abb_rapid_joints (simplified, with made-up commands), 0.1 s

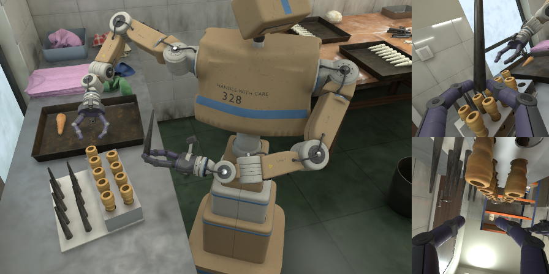R joints 66 122 -105 116 16 31 -22, 322 -508 193, 87 40 -30, -45 89 -12, 46, tips 0 -32 146, 0 31 147. L joints 57 -9 -66 64 -21 17 113, 395 -264 228, 1 -100 7, -92 -4 -38, 16, tips 0 16 146, 0 -17 147. Torso joints 494. Base. Camera 1025 70 863, -75 -19 -63, -24 97 0
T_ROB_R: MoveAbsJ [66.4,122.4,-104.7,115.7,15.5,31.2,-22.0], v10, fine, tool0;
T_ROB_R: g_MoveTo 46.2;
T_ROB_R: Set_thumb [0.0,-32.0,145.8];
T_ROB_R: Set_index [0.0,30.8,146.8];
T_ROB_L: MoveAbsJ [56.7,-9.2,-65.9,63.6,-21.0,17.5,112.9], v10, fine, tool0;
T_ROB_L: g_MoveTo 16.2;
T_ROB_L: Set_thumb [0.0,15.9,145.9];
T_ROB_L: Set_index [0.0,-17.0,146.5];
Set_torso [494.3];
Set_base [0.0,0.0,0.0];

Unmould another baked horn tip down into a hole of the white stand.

T_ROB_R: MoveAbsJ [65.3,125.7,-95.7,122.7,12.0,28.9,-21.5], v400, fine, tool0;
T_ROB_R: g_MoveTo 37.2;
T_ROB_R: Set_thumb [0.0,-28.5,145.8];
T_ROB_R: Set_index [0.0,25.6,146.3];
T_ROB_L: MoveAbsJ [55.1,-9.9,-62.9,62.4,-24.5,19.7,119.3], v150, fine, tool0;
T_ROB_L: g_MoveTo 1.1;
T_ROB_L: Set_thumb [0.0,9.8,142.8];
T_ROB_L: Set_index [0.0,-8.4,144.0];
Set_base [0.1,0.0,0.0];
